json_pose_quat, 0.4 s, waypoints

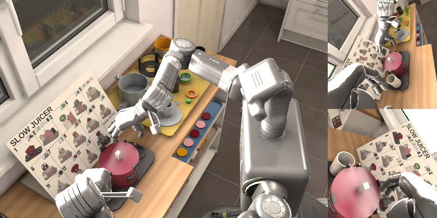R 479 -71 982, 4 -11 -99, 97 25 1, 68, tips 15 5 125, 24 88 126, 6 88 125, -10 40 66, -21 39 60. L 462 261 1153, 0 -1 -100, -20 98 -1, 30, tips 15 -25 124, 24 -69 125, 6 -69 125, -10 -40 66, -21 -39 60. Base. Camera 261 667 1957, 8 -67 -74, -99 -13 0
{"right": {"position": [0.479, -0.071, 0.982], "rotation": [0.051, 0.610, 0.790, -0.033], "gripper": 0.068, "thumb": [0.015, 0.005, 0.125], "index": [0.024, 0.088, 0.126], "middle": [0.006, 0.088, 0.125], "ring": [-0.010, 0.040, 0.066], "little": [-0.021, 0.039, 0.060]}, "left": {"position": [0.462, 0.261, 1.153], "rotation": [0.002, 0.099, -0.995, 0.003], "gripper": 0.030, "thumb": [0.015, -0.025, 0.124], "index": [0.024, -0.069, 0.125], "middle": [0.006, -0.069, 0.125], "ring": [-0.010, -0.040, 0.066], "little": [-0.021, -0.039, 0.060]}, "base": [0.000, 0.000, 0.000]}

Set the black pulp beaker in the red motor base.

{"right": {"position": [0.431, -0.222, 0.970], "rotation": [0.039, 0.610, 0.791, -0.030], "gripper": 0.069, "index": [0.024, 0.089, 0.126]}, "left": {"position": [0.462, 0.260, 1.153], "middle": [0.007, -0.070, 0.125], "ring": [-0.010, -0.040, 0.067], "little": [-0.021, -0.040, 0.060]}}
